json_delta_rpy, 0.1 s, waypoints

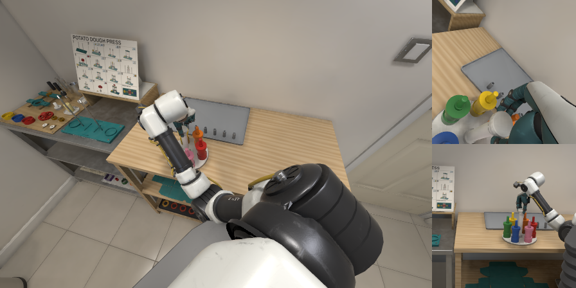R 482 -290 174, 1 0 -100, 72 -70 0, 33, tips 14 20 124, 24 68 126, 6 68 125, -10 41 57, -22 42 51. Base. Head -44 50. Camera 52 -58 648, 45 -45 -77, -70 -72 1

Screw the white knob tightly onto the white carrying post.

{"arm": {"position": {"x": 0.4, "y": 2.9, "z": 0.2}, "rotation": {"roll": -0.1, "pitch": 0.7, "yaw": -28.4}, "grip": 0.19, "thumb": {"thumb_x": 4.5, "thumb_y": 9.5, "thumb_z": -1.5}, "index": {"index_x": -0.8, "index_y": -6.4, "index_z": -1.6}, "middle": {"middle_x": -0.1, "middle_y": -5.2, "middle_z": -1.3}, "ring": {"ring_x": -1.0, "ring_y": 0.9, "ring_z": -0.9}, "little": {"little_x": 0.5, "little_y": -0.7, "little_z": 0.2}}, "base": {"forward": 0.4, "left": 0.3, "turn_left": 0.0}, "head": {"pan": 0.5, "tilt": -0.4}}
